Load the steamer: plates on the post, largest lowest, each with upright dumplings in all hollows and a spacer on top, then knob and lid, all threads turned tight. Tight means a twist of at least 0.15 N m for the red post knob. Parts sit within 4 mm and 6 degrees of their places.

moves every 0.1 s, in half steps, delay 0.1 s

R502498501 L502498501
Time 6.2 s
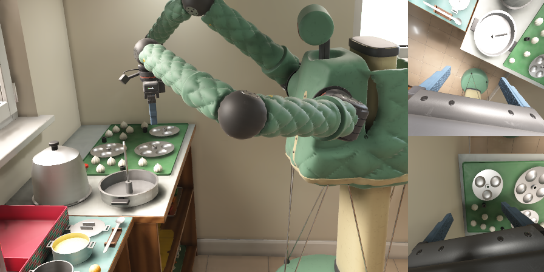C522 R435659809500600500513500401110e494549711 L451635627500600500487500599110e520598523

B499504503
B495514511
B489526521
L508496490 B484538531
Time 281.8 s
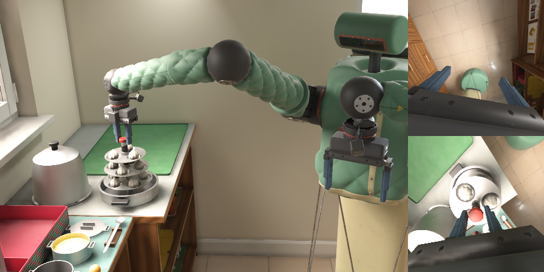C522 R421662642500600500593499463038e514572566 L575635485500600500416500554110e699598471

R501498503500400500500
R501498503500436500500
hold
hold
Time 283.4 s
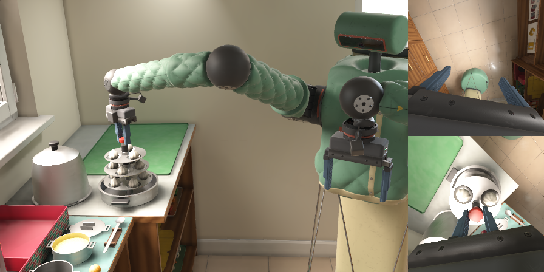C522 R421662642500600499556499417030e512581562 L575635485500600500416500554110e699598471

R501498503502606501500
R501498503500606500500e493562474
R501498503500606500500
R500498504502608501500e495556481
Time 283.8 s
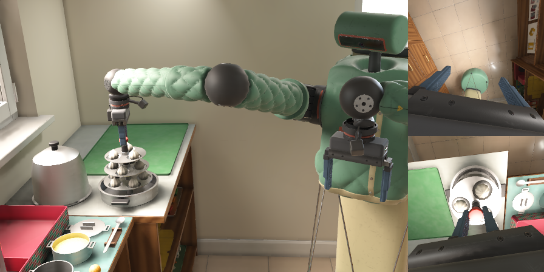C522 R421662642500600499483499401030e511591557 L575635485500600500416500554110e700598471

R501498503502606501500
R501498503500606500500e496552483
R501498503501608498500
R500498504501606498500e493552486
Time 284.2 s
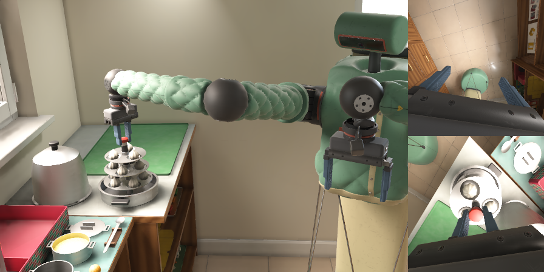C522 R421662642499600500419499442030e510600555 L575635485500600500416500554110e699598471

R502498505500606500500
R502498505503608499500e496548488
R503498503503606499500
R503498503501606498500
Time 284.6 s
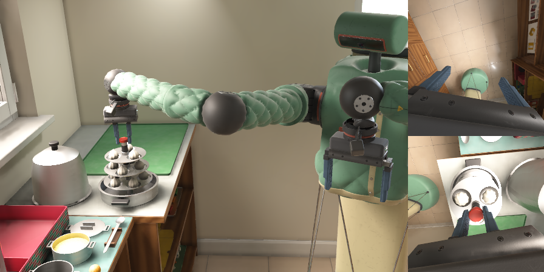C522 R420662642500600500403499523030e508608553 L575635485500600500416500554110e700598471

R503498503500608500500e494544493
R503498503500608500500
R503498503500606500500e496540494
R503498503500606500500
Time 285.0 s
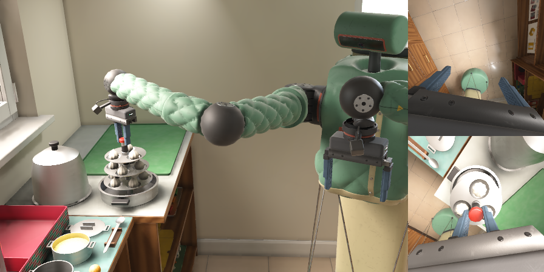C522 R420662642500600500439499579030e507615552 L575635485500600500416500554110e700598471

R503498503500608500500e494536498
R503498503500608500500
R503498503500608500500e497534497
R503498503498606499500
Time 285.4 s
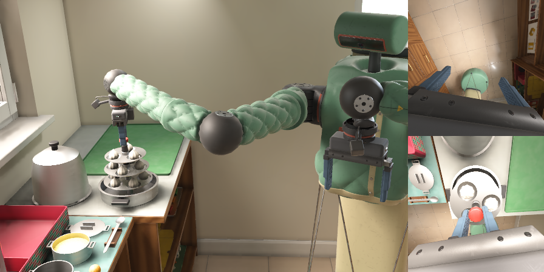C522 R420662642500600501512499599030e506621552 L575635485500600500416500554110e700598471

R503498503498598499500
R503498503500564500500
R503498503500526500500
hold
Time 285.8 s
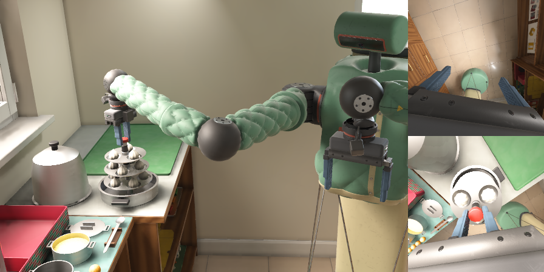C522 R421662642500600500555500583030e505624552 L575635485500600500416500554110e700598471

hold
R503498503500504500520
hold
hold
hold
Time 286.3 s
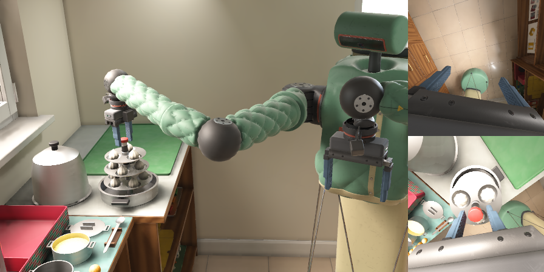C522 R421662642500600500556500583050e505624552 L575635485500600500416500554110e700598471

hold
hold
R502488501e505494498
R499474502
R495458502
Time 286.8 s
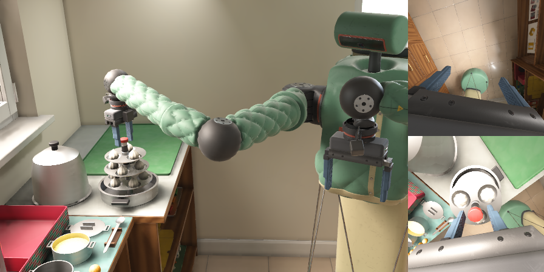C522 R421660642500600500557500582050e505622553 L575635485500600500416500554110e699598471

R490452503500498500503
R484460502500496500500
R475478503500494500500
R462492504500490500500
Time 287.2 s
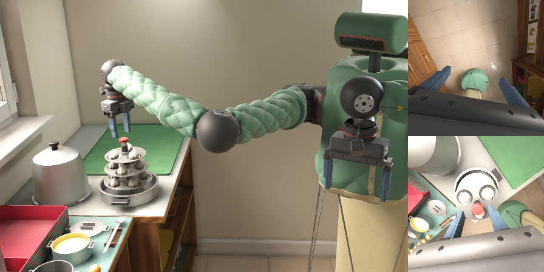C522 R418653642500600500555500583053e502618555 L575635485500600500416500554110e699598471

R449496503500486500500
R429500506500482500500e463498528
R409500507500478500500
R396500508499474502500
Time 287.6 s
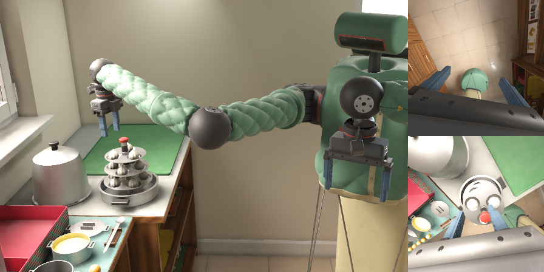C522 R405653643501600501545499589053e494617562 L575635485500600500416500554110e699598471

R396502508499474502500
R394502507499474502500e441500556
R395500505499474502500e441498561
R398498507499474502500e442500563
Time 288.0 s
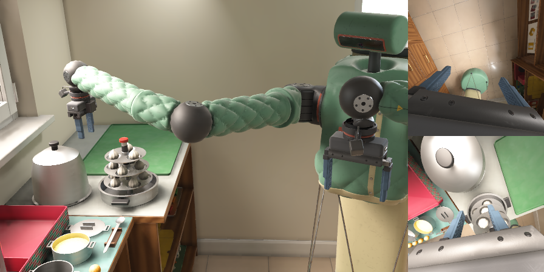C522 R382654644501600501528499596053e481615574 L575635485500600500416500554110e700598471

R407500506499476502500
R421498505499480502500
R436498504499484502500
R456496502499490502500
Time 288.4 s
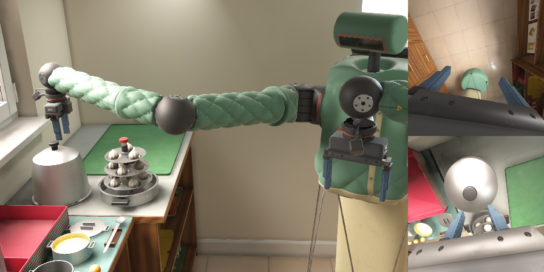C522 R363655645501600501512499599053e471616586 L575635485500600500416500554110e700598471

R474496500499494502500
R487494501499496502500
hold
R499496502
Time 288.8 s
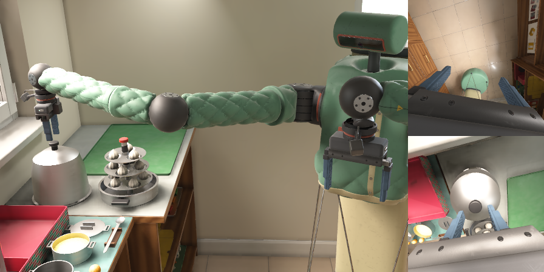C522 R358655645501600500507500600053e469616589 L575635485500600500416500554110e700598471

R502496501
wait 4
R504494500
hold
R504494500
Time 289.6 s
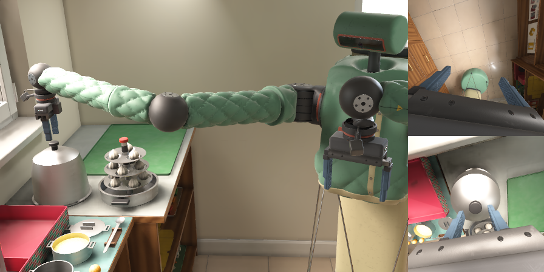C522 R358655645500600500508500600053e469616589 L575635485500600500416500554110e700598471

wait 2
R504506500
R504518500e499514497
R503532499499500502500
R503538499
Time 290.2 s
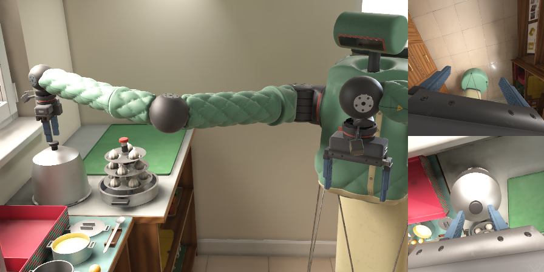C522 R358658645500600500508500600053e469617588 L575635485500600500416500554110e700598471

R504532500
R504520500
R504506501
hold
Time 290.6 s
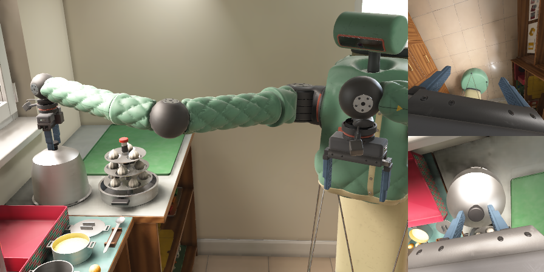C522 R358665645500600500508500600053e470620587 L575635485500600500416500554110e700598471

hold
R503496499500500500460
R503496499500500500460
R502496501500500500460
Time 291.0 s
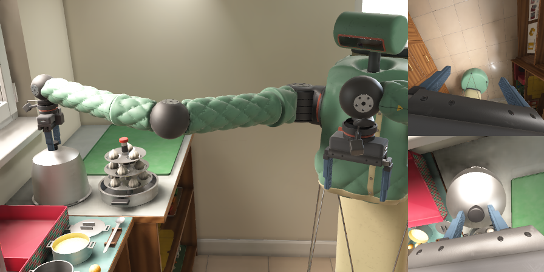C522 R358665645500600500508500600036e469620587 L575635485500600500416500554110e700598471

R504496501500500500464
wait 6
R502486501
R502476501
R504454501
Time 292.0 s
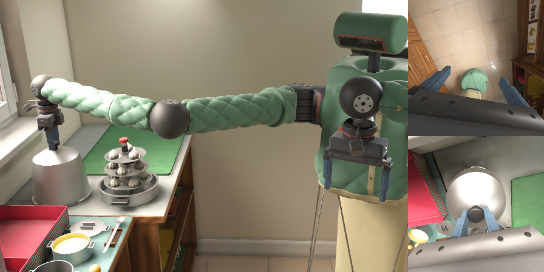C522 R358664645500600500508500600033e469620588 L575635485500600500416500554110e700598471

R504436501e498472510
R504410500e502460512
R504396501e500456517
R504384501e497452523
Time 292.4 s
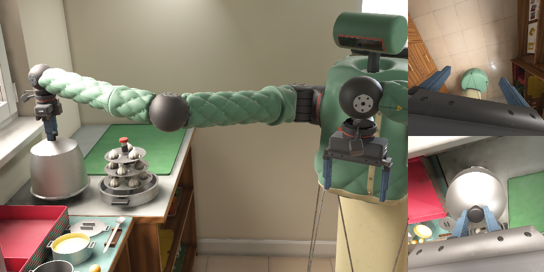C522 R358647645500600500508500600033e470611590 L575635485500600500416500554110e700598471

R504382501e496450526
R504382501e498450527
R506386502e500450528
R517394500e506456517
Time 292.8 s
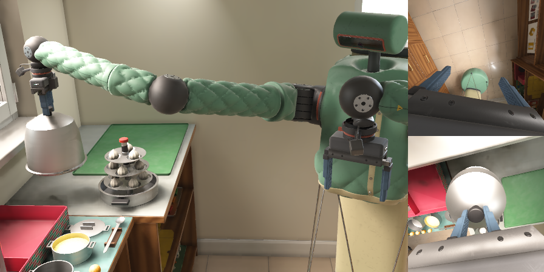C522 R358627645500600500508500600033e470598595 L575635485500600500416500554110e700598471

R533408498e515466500
R555426496e529470477
R575444496e551454460
R594462497e562462443
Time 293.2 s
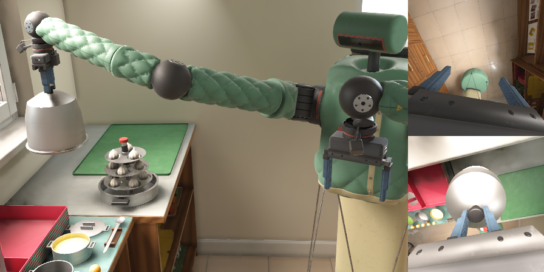C522 R366610644500600500508500600033e477589591 L575635485500600500416500554110e700598471

R609470496e569476431
R618482496e566496425
R618486496500500500500e575482431
R612492495e582468440
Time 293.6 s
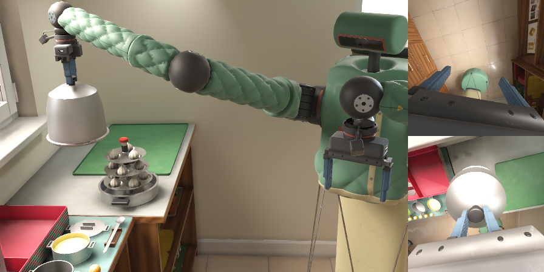C522 R391606643499600500508500600033e493583577 L575635485500600500416500554110e700598471

R609492496e578476445
R602494498e568494448
R590494497e555506455
R570496498e543508463
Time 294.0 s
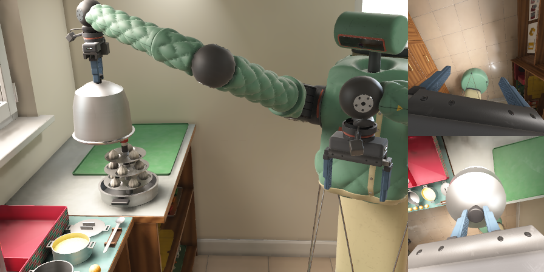C522 R410605642499600500508500600033e507578567 L575635485500600500416500554110e699598471

R556498499e534510468
R537498500e522510478
R523498501e515512484
R512496503e506510491
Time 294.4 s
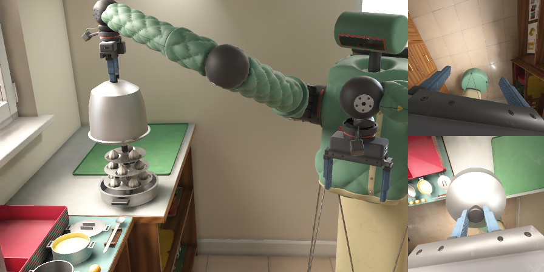C522 R420605642499600500508500600033e513578563 L575635485500600500416500554110e699598471

hold
hold
hold
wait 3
R501496503
